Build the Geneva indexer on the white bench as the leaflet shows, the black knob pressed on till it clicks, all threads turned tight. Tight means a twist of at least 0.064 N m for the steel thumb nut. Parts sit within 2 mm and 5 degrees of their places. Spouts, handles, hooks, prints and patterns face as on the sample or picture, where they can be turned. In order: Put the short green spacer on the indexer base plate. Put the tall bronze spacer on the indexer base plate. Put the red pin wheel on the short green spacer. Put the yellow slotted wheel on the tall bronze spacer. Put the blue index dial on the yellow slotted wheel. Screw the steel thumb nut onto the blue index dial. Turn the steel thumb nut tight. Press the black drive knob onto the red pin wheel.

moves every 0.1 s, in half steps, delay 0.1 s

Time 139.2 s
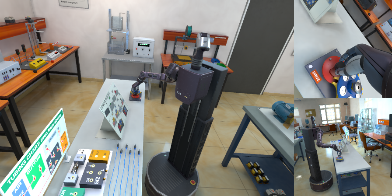C529 R488695623510599501406510467020t513523607i518556605m502556604r492534556l482533550e563640603

R500500497502508501500
R500500497502508501500
hold
hold
Rt501528491i499488496m501488494
Rt500510498i500496499m500496498
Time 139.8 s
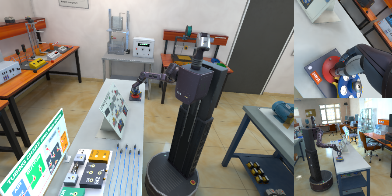C529 R488695623510599501405510471020t513523607i518556605m502556604r492534556l482533550e564640602

Rt500499500i500501500m500501500
Rt500497499i500503500m500503500
Rt500495499i499505500m500505500
Rt500484497i500515500m501515501
Rt500489498i501512500m502512501
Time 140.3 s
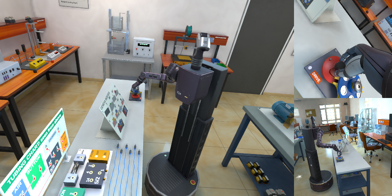C529 R488695623510599501405510471027t513520606i518560605m502559604r492534556l482533550e564640602

Rt500495499i501504500m503505501
Rt500502499i501496500m502496500
Rt500503500
hold
R501486498t500502500
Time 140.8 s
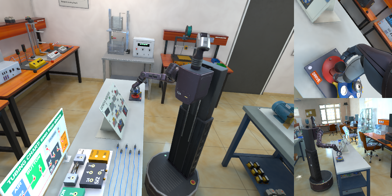C529 R488695623510599501405510471042t513511604i520567605m505566605r492534556l482533550e564640602

R500468497
R500442497
R500422497
R501412496
R501412496
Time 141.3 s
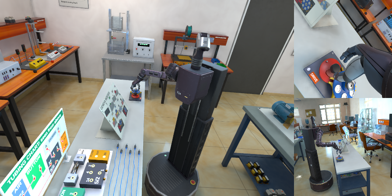C529 R488685623510599501405510471040t513513604i520566605m505565605r492534556l482533550e565636605

R500430497
R500452497
R500476497
hold
hold
